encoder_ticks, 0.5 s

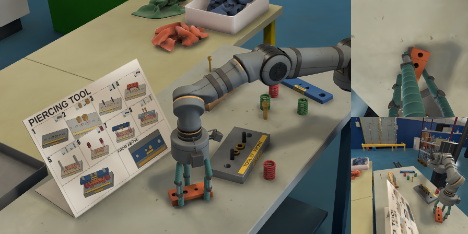R joints -38 -23 69 39 -24 83 -75, 439 555 20, 2 3 -100, 93 37 3, 69. Torso joints 764. Base. Camera -315 1513 1081, 53 -65 -55, -80 -59 -8
1620,1781,2832,2488,1773,2994,1200,69,764,0,0,2048

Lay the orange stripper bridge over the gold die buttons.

1623,1778,2801,2502,1764,3016,1215,53,764,0,0,2048
